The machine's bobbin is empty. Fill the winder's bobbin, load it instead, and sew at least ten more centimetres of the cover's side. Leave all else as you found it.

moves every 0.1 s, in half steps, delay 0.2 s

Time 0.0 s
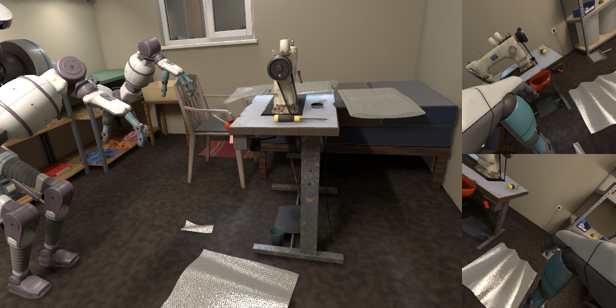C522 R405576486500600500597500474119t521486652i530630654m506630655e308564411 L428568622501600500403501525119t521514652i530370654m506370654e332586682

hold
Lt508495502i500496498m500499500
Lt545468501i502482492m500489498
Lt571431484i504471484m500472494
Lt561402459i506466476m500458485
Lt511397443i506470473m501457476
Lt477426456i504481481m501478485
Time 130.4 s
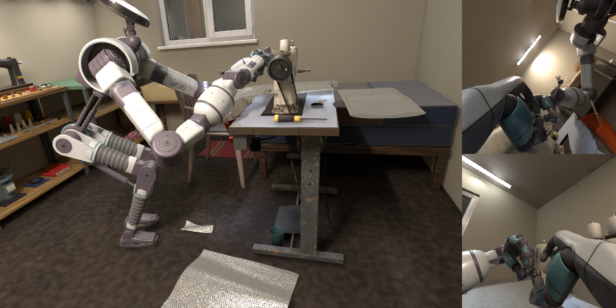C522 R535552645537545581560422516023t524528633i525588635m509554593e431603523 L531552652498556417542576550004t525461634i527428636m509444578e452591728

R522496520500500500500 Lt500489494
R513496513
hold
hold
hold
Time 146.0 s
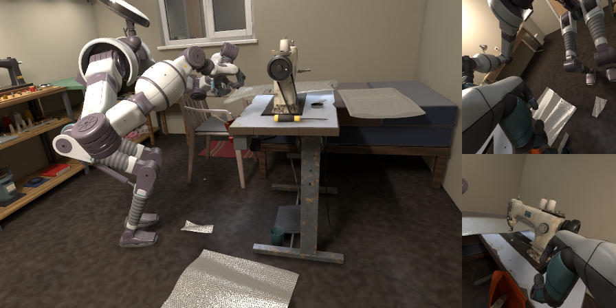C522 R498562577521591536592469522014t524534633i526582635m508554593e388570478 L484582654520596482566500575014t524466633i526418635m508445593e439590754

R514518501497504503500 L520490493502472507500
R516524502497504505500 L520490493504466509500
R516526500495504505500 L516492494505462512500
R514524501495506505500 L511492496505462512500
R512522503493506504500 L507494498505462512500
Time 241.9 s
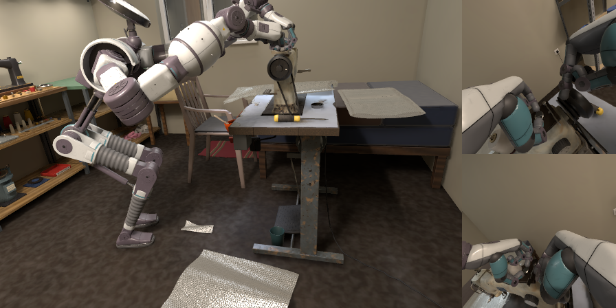C522 R542517573524553582596500472000t530554600i526560654m508555593e418546481 L554526591504600498412504547007t524462633i527424635m509445578e476520695

hold
Lt500496499i500504499
Lt500499500i500501500
Lt500501500i500499500
hold
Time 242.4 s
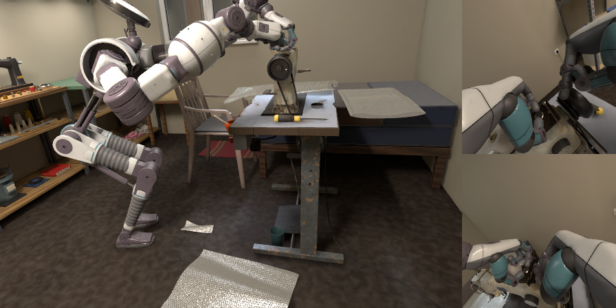C522 R541517573524553582596500472000t530554600i526560654m508555593e418546481 L554526591504600498412504547007t524462633i526424635m509445578e476521695

Lt500502500i500499500
Li500498500
Lt501504500i500496500
Li500496500
Lt500502500
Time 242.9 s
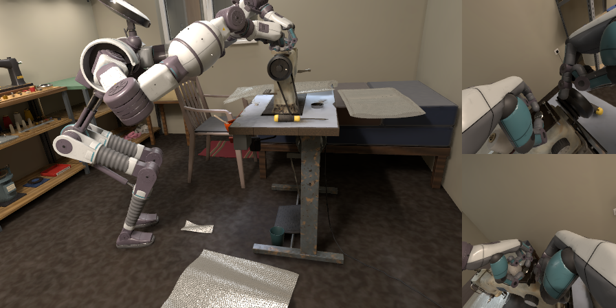C522 R542517573524553582596501472000t530554600i526560654m508555593e418546481 L554527591504600498412504547011t524464633i527422635m509445578e476521695

hold
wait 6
L502502500
L501508502505500497500
L501512502507500496500
L500510500507500496500
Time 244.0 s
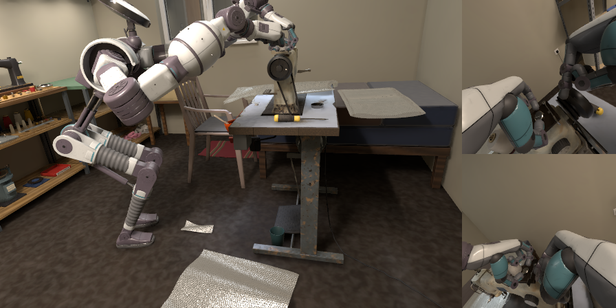C522 R542517573524553582596500472000t530554600i526560654m508555593e418546481 L554527591504600499412504547014t524466633i527419635m509445578e476521695

L500506500
hold
hold
hold
Lt500498500i500502500m500501515
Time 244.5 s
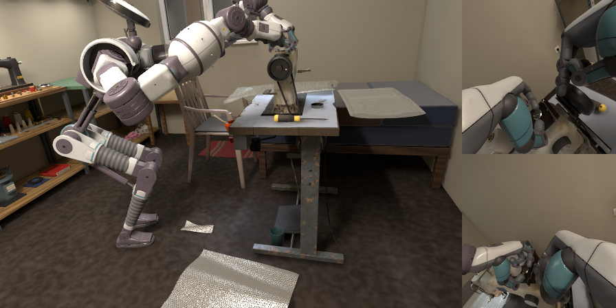C522 R542517573524553582596501472000t530554600i526560654m508555593e418546481 L554529592506600502412505547014t524466633i527419635m509445578e476521695

Lt500495500i500505500
hold
Li500505500
Lt500499499i500502499m500500499
Lt500496498i501505497m500500496
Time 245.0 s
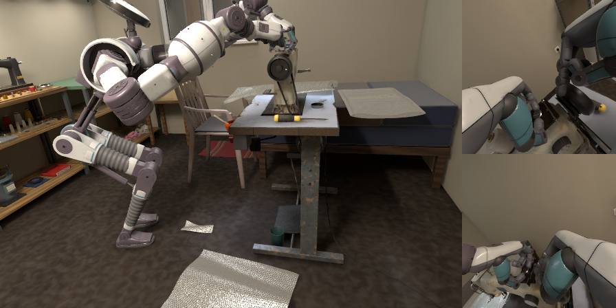C522 R542517573524553582596500472000t530554600i526560654m508555593e418546481 L554529592506600502412505547008t524463634i526423636m509446593e476521695

Lt501492496i502508495
Lm500500496
Lt501491497i501509497m500500496
Lm500500496
Lm500500496
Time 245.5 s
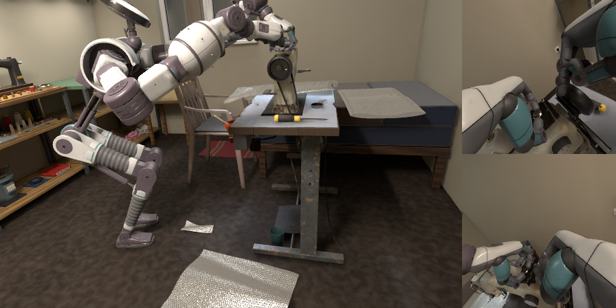C522 R542517573524553582596501472000t530554600i526560654m508555593e418546481 L554529591506600502412505547007t524462632i527424635m509446587e476521695

Lm500500496
hold
Lm500500496
hold
hold
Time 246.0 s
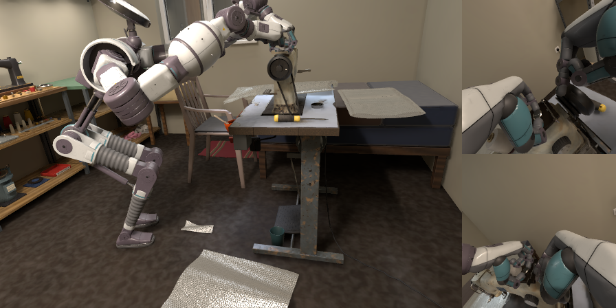C522 R542517573524553582596501472000t530554600i526560654m508555593e418546481 L554529592506600502412505547007t524462633i526424635m509445581e476521695

Lm500499499
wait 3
R504502507498498501500
R510504517494496501500
R518506527491496502500
R521508532489496504500
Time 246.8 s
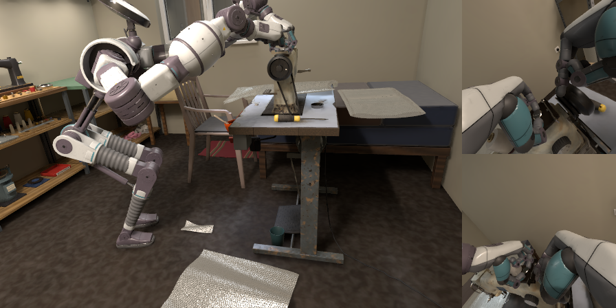C522 R543518575522555581596500474000t530554600i526560654m508555593e420546482 L554529591506600502412505547007t524462633i526424635m509445579e476521695

R523508534487494503500
R521508534487494501500
R518506529489494502500
R513504522491496502500
R507502512
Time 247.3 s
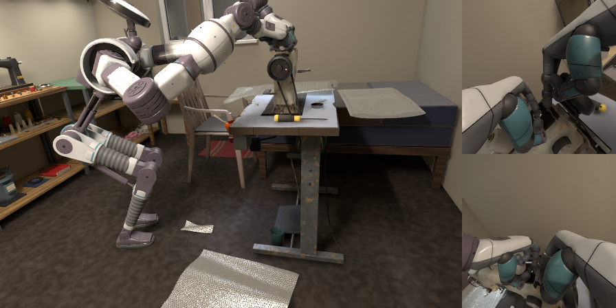C522 R547520582517562576598500478000t530554600i526560654m508555593e431548489 L554529592506600502412505547007t524462633i526424635m509445579e476521695

R503502505 L500500500
hold
hold
R500506500
R502512500
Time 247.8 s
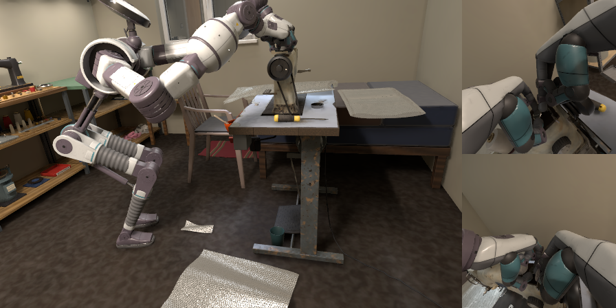C522 R548520583516564575598500479000t530554600i526560654m508555593e434548491 L554529591506600502412505547007t524462633i526424635m509445579e476521695

R504516501498498500500
R503514503
hold
hold
hold
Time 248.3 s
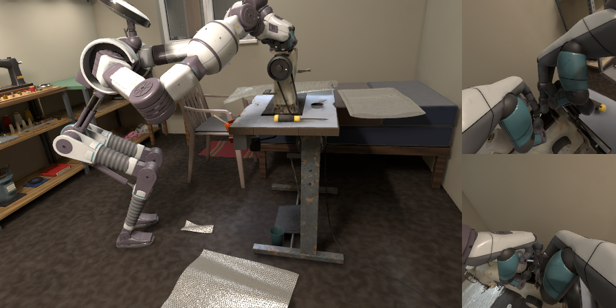C522 R549523584516565575598500479000t530554600i526560654m508555593e433549491 L554529592506600502412505547007t524462633i526424635m509445579e476521695

hold
hold
R501502502
R503502503
R505502505
R505500505502502500500
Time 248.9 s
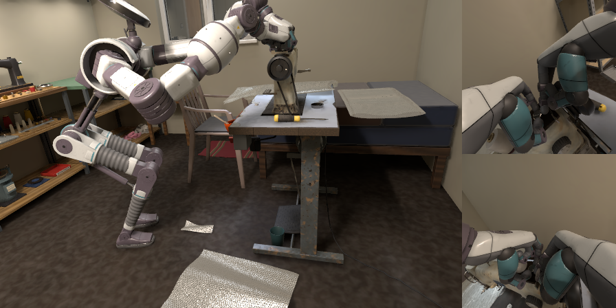C522 R549523584516565575598500479000t530554600i526560654m508555593e434549491 L554529592506600502412505547007t524462633i526424635m509444579e476521695

R500500500500500500500i500501500
R498500500500500500500
hold
hold
Ri500502501
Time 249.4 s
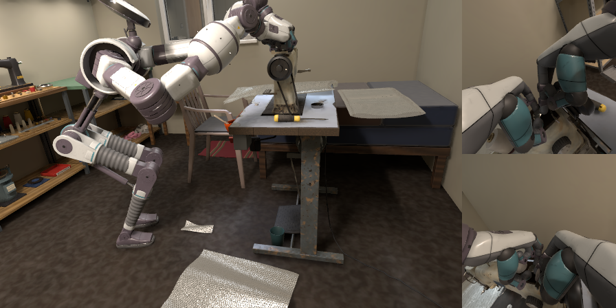C522 R549523584516564575598500479000t530554600i526559653m508555593e434549491 L554529592506600502412505547007t524462633i526424635m509444579e476521695

hold
Ri500501500
R501502502
Lt503491497
R501502502i499502501
hold
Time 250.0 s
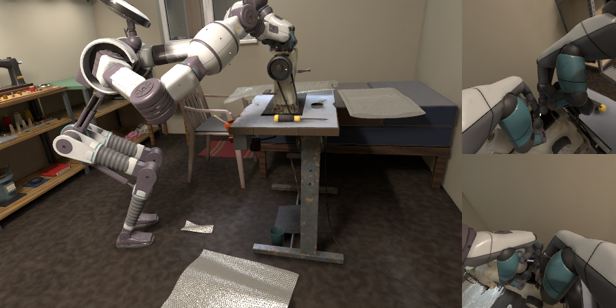C522 R549523584516564575598500479000t530554600i526559653m508555593e434549491 L554529592506600502412505547007t524462633i526424635m509444579e476521695

hold
R503500503
hold
hold
hold
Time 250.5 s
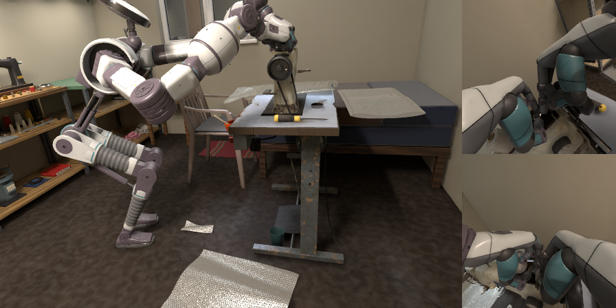C522 R550523584516564575598500479000t530554600i526559653m508555593e434549491 L554529592506600502412505547007t525462633i526424635m509444579e476521695

R503498505
hold
hold
hold
R503498503
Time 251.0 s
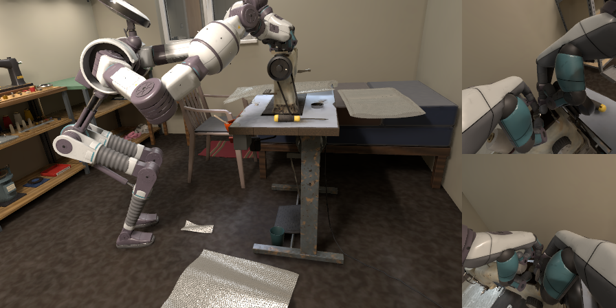C522 R550523584516564575598500479000t530554600i526559653m508555593e434549492 L554529592506600502412505547007t525462633i526424635m509444579e476521695

Ri499503501
hold
R501496504i499504501
hold
hold
Ri499504501
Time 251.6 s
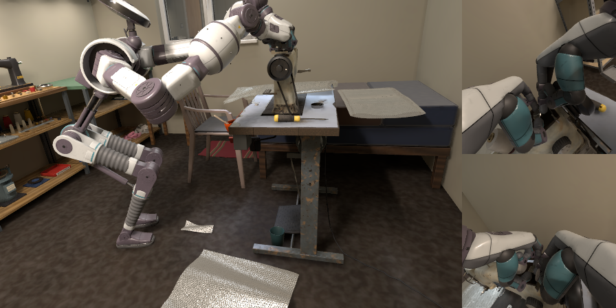C522 R550523584516565575598500479000t530554600i526559653m508555593e435549492 L554529592506600502412505547007t525462633i526424635m509444579e476521695

hold
hold
R503494503i499505501
hold
hold
Ri499506501
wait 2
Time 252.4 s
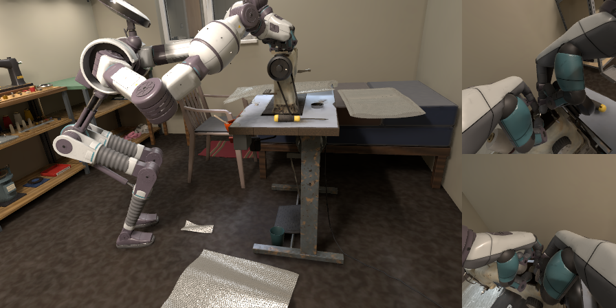C522 R550523584516565575598500479000t530554600i526559653m508555593e435549492 L554529592506600502412505547007t525462633i526424635m509444579e476521695

Ri499507502
R501494502
hold
hold
Ri499506501
hold
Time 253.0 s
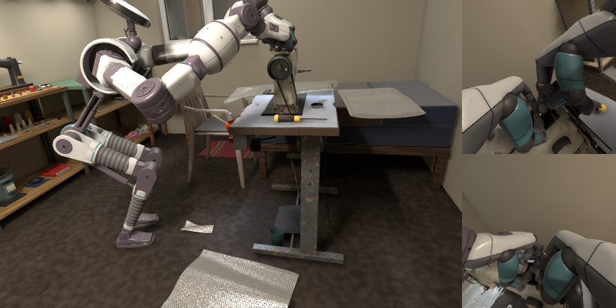C522 R550523584516565575598500479000t530554600i526559653m508555593e435549492 L554529592506600502412505547007t525462633i526424635m509444579e476521695

hold
R503494505i499507501
R503492505
R503492505i498508502
hold
Ri498509502
hold
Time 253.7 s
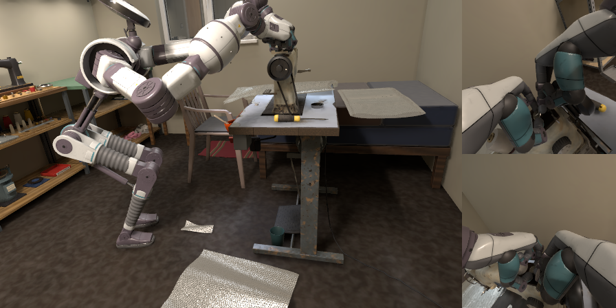C522 R550522584516565575598500479000t530554600i526559654m508555593e435549492 L554529592506600502412505547007t525462633i526424635m509444579e476521695

Ri498509502
R503496505
R503494505i498510502
R503492505
R503494505i498510502
Ri498511502
